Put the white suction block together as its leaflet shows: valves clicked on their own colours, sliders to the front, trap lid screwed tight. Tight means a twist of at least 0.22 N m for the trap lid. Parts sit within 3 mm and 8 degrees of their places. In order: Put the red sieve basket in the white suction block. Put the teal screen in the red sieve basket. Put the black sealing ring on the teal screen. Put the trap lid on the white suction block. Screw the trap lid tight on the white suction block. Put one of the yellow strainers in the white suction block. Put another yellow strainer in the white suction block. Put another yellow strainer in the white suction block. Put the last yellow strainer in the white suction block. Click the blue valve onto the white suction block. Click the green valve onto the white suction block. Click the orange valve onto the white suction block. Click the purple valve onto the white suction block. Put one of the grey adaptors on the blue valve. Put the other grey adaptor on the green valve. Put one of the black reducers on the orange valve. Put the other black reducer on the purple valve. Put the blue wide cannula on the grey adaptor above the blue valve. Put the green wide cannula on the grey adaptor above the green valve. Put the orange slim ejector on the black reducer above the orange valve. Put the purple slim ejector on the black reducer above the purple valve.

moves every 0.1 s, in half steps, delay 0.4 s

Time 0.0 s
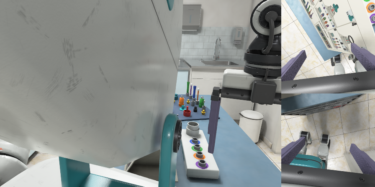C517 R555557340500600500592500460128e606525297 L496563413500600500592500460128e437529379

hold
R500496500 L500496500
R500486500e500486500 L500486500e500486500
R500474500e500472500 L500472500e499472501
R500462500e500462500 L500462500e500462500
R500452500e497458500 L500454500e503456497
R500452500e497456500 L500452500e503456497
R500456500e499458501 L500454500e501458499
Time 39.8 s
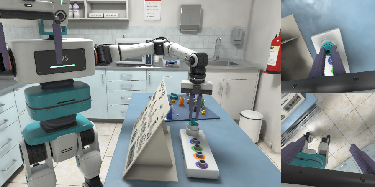C517 R423521399500600500422500438128e361488374 L561592461500600500597500477017e527516528

L500518500
L501522499
L501520499
L500512500
hold
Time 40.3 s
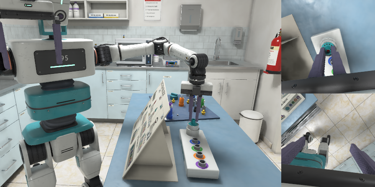C517 R423521399500600500422500438128e361488374 L561594461500600500597500477017e527516528

hold
L500504500500500500515
L500504500500500500508
hold
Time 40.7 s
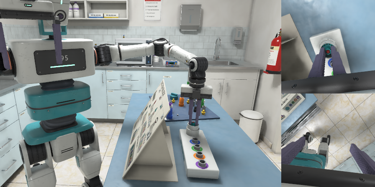C517 R422521399500600500422500438128e361488374 L561596461501600500597499477017e527517527

hold
hold
hold
L503498500
L503478500
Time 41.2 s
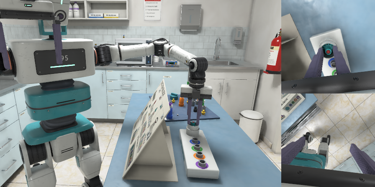C517 R422521399500600500422500438128e361488374 L560597461501600500597500477025e527517527

L501452504e495478507
L495436527
L491436555500496500540
L488462582500494500540
L486490597500494500540
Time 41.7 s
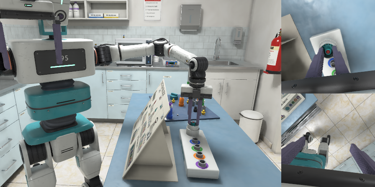C517 R423521399500600500422500438128e361488374 L561593461501600500597499477025e527515528

L485508604501494501540
L485514604501492501527
L485516604501492501500
L485518604501494501500
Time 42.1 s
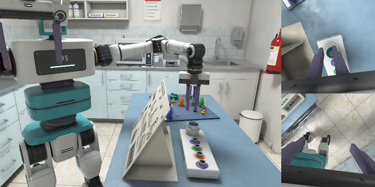C517 R423521399500600500422500438128e361488374 L559583475501600499598499479039e523517545

L485518604501494501500
L485516604501492501500e442554561
L485516604501492501500e441556551
L485518601501494501500e440542547
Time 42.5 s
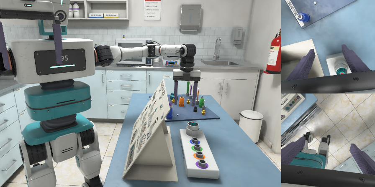C517 R423521399500600500422500438128e361488374 L555586497501600499599499485077e513529563

L485518601503494500500e437518547
L485518604503494500500e434496547
L485516604501494501500e435480544
L485516604501492501500e433482540
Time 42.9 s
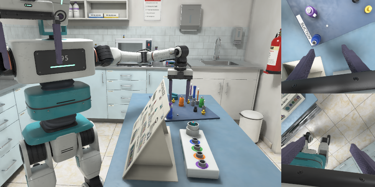C517 R423521399500600500422500438128e361488374 L552589520501600499600499490077e499540576

L486516603503492500500
L486516603503492500500
L486516603500494500500e447508519
L485516604500494500500e451510515
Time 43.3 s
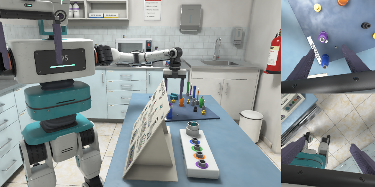C517 R423521399500600500422500438128e361488374 L548593543500600499600500495077e484538585

L485516604500492500500e459506511
L486518603503492500500e464502509
L486518603503494500500e473502506
L483518603501494501500e477500505
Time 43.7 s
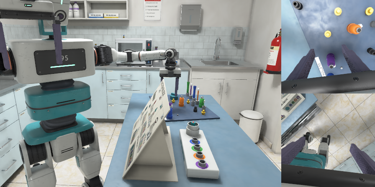C517 R423521399500600500422500438128e361488374 L545597566500600499600500500077e472539590

L486516603500492500500e484498504
L486518600501492499500e491498502
L487520583e496500501
L490522563503496500500e503500500
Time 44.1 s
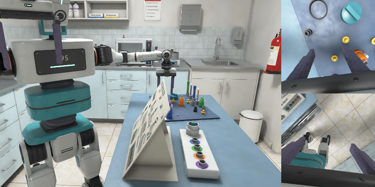C517 R423521399500600500422500438128e361488374 L541600589500600500600500505077e466540591

L496526539e504504499
L498528521e504508499
L500518508e499506499
L500506503e500504500
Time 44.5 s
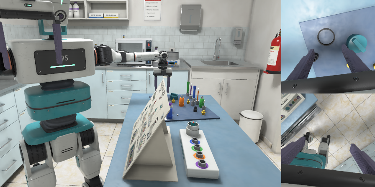C517 R423521399500600500422500438128e361488374 L538605608500600499600500510077e465540591

L500500500
hold
L500504500
L500520497
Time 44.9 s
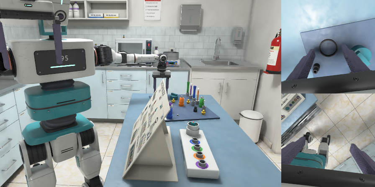C517 R423521399500600500422500438128e361488374 L537609613500600500599500511077e466541591

L499534496
L500532497
L500522500
L500510500
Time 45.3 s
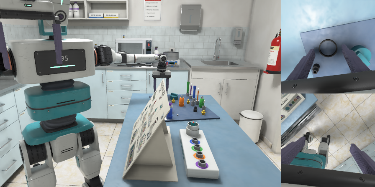C517 R423521399500600500422500438128e361488374 L537610613500600500599500511077e466541591

L500504500
hold
L500500500500500500460
L500500500500500500460
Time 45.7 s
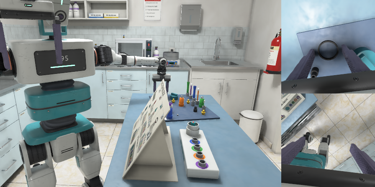C517 R423521399500600500422500438128e361488374 L537616612500600500599500511077e466543591

L500500500500500500460
hold
L500500500500500500460
L500500500499500499490
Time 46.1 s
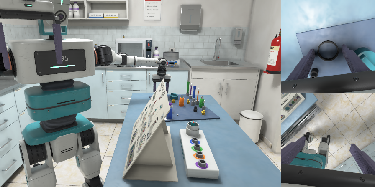C517 R423521399500600500422500438128e361488374 L537616612500600500599500511076e466543591

L500496500500500500490
L500482500500500500490
L500468500
L500466500e499492501
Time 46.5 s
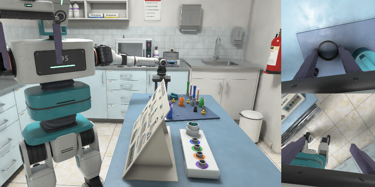C517 R423521399500600500422500438128e361488374 L537616612500600500599500511057e466543591

L500472500e500496500
L501484499
hold
hold
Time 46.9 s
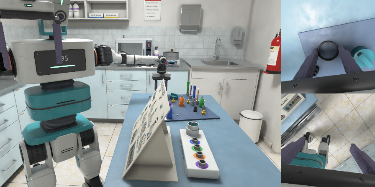C517 R423521399500600500422500438128e361488374 L537611612500600500599500511057e465541591

hold
L500474500
L500448494
L503436465
L510438434e501488501
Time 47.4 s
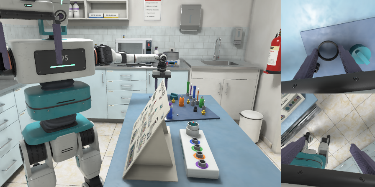C517 R423521399500600500422500438128e361488374 L537609612500600500599500511057e465541591

L513456411
L517478397
L516490393e516480499
L516492390
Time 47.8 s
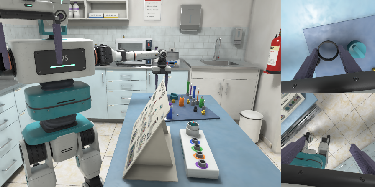C517 R422521399500600500422500438128e361488374 L538598607500600500599500511057e465536592

L514492389
L516494390
L517494392e543500488
L517494392e552504482
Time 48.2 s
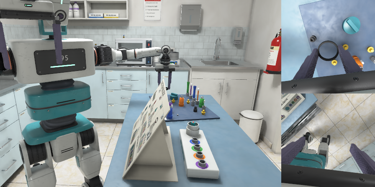C517 R423521399500600500422500438128e361488374 L542593585500600501599500511057e468533592

L516492390e555498479
L516492390e560494474
L516494393e564494469
L517494392e568490462
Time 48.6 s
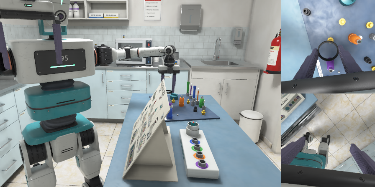C517 R423521399500600500422500438128e361488374 L545591561500600501599500511057e478533589

L517492392e568490456
L514492392e568490450
L514492392
L517494392
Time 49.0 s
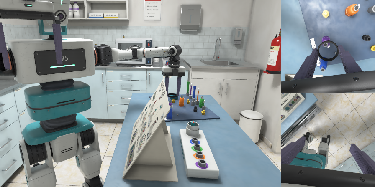C517 R423521399500600500422500438128e361488374 L549590537500600501599500511057e493531582

L517494392
L517492392
L517492392
L517492392
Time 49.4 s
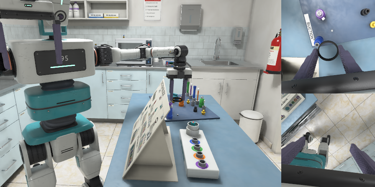C517 R423521399500600500422500438128e361488374 L552588513500600501599500511057e508528569

L514494392e542484410
L514496394e536482409
L515502407
L511512424
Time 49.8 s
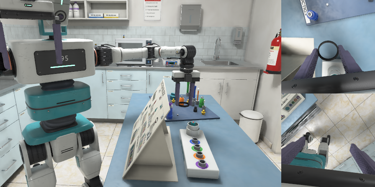C517 R423521399500600500422500438128e361488374 L556586489499600500599501511057e521526551

L508520447
L504528466
L503534483
L502534496
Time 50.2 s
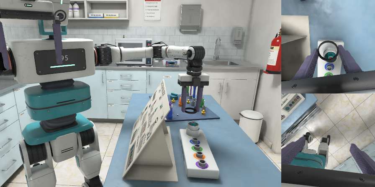C517 R423521399500600500422500438128e361488374 L559586467499600501599501511057e527523533

L500522500
hold
hold
L500502500
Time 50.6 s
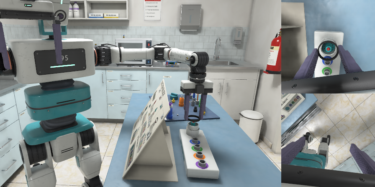C517 R423521399500600500422500438128e361488374 L560593461500600500599500511057e528525528

L501506499
L501508499
L500508500
L501506501
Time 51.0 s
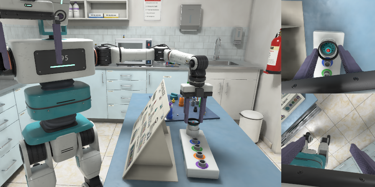C517 R423521399500600500422500438128e361488374 L560595461500600500599500511057e528526528

L501506501
L500506500
L500504500
L500502500
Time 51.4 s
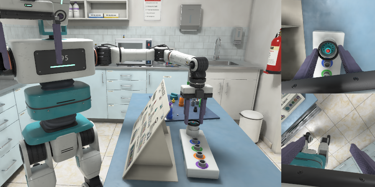C517 R423521399500600500422500438128e361488374 L561596461500600500599500511057e528526528

hold
hold
L500508500
L499518499
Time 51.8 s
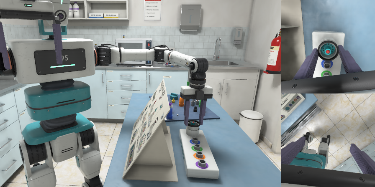C517 R423521399500600500422500438128e361488374 L561597461500600500599500511057e528526528

L499522499
L500520500
L500512500
hold
hold
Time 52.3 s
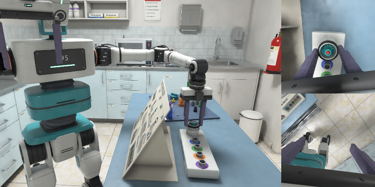C517 R423521399500600500422500438128e361488374 L560600460500600500599500511057e528527528

L500504500500500500514
L500504500500500500510
hold
hold
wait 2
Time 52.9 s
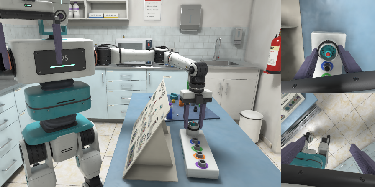C517 R422521399500600500422500438128e361488374 L560601461500600500599500511057e528528528

L500496500
L500476503500498500500
L499454514500494500500
L501450548500484500500
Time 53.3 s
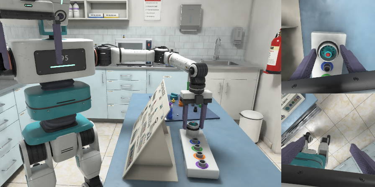C517 R423521399500600500422500438128e361488374 L560602461500600500599500511067e528528528

L502462582500472500510
L502478602500466500500
L501492608500464500500
L501498608500462500500
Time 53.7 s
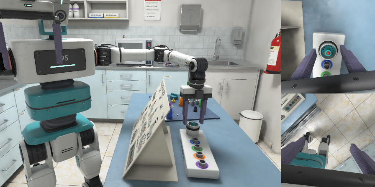C517 R423521399500600500422500438128e361488374 L560594465500600500599500517067e527526533

L501500608501462501500
L501500608501464501500
L501500610501464501500
L501500610501462501500e451508562
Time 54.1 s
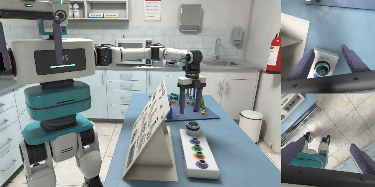C517 R423521399500600500422500438128e361488374 L561591488501600500590499543077e520526552

L501500608500462500500e451512556
Re503502500 L501498608500464500500e450512552
L503498609501464501500e450512543
L503500609501462501500e456508538
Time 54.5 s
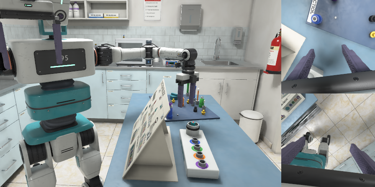C517 R423521399500600500422500438128e361488374 L561591513500600500574500567077e510527567

L501502608500462500500e453506535
L501500608501464499500
L501498608503464500500
L501500610501462501500
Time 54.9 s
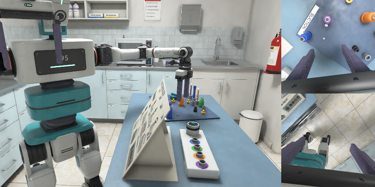C517 R423521399500600500422500438128e361488374 L561591536500600499553501585077e499530578

L503500609500462500500e474502516
L503500609501464499500e478508512
L501498608503464500500
L503498606503462500500
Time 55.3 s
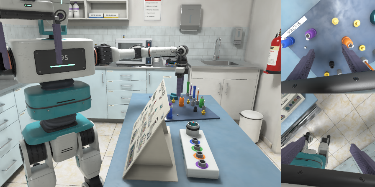C517 R423521399500600500422500438128e361488374 L561591560500600499526501596077e490530583

L503502609501462499500
L502508602501466499500
L502514591501470499500e513502493
L503522568503478500500e516504491
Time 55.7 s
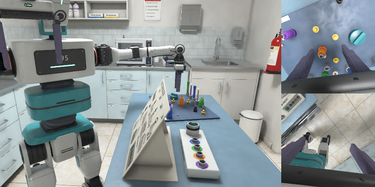C517 R423521399500600500422500438128e361488374 L562591584500600500498500600077e487530585

L504530545503484500500e516508491
L503536524
L502536509501498499500
L500524503
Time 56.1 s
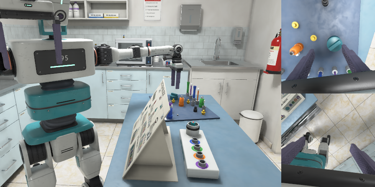C517 R423521399500600500422500438128e361488374 L562594604500600499475501597077e490530584

hold
hold
hold
L500520497
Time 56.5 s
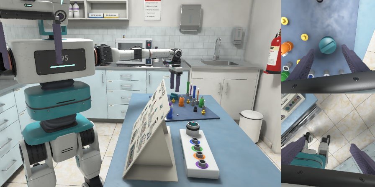C517 R423521399500600500422500438128e361488374 L562601607500600500472500596077e491532583

L502542496
L503550497
L501546499
L501532499
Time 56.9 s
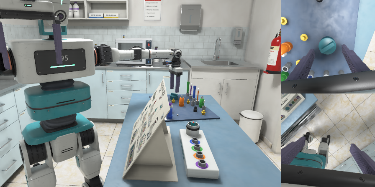C517 R422521399500600500422500438128e361488374 L562602607500600500472500596077e491533583

L500520500
hold
hold
L500500500500500500460
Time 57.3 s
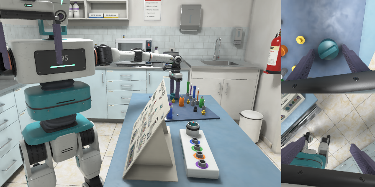C517 R423521399500600500422500438128e361488374 L562612606500600500472500596077e492535582

L500500500500500500460
L500500500500500500460
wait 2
L500500500500500500460
L500498500500500500490
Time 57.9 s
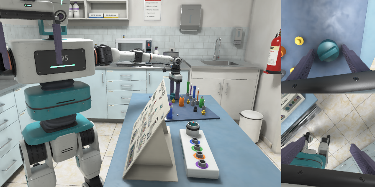C517 R423521399500600500422500438128e361488374 L562613606500600500472500596077e492536582

L500484500500500500490
L500468500500500500490
L500466500
L500472500e499498501
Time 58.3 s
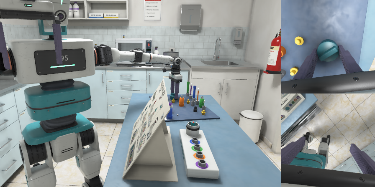C517 R423521399500600500422500438128e361488374 L562613606500600500472500596058e492536582

L500484500
L500494500
hold
hold
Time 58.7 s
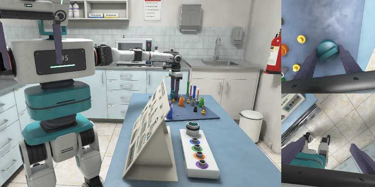C517 R422521399500600500422500438128e361488374 L562607606500600500472500596058e491534583

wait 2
L501476499
L500450492
L497438467500504500500
L497438440500508500500
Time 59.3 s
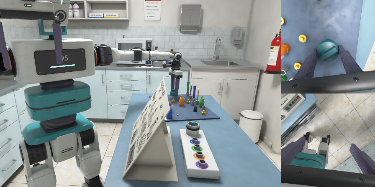C517 R423521399500600500422500438128e361488374 L562606607500600500472500596058e491534583

L499454416499510501500e487496507
L500476402499512501500e494506503
L498488395499514501500
L497492394499514501500
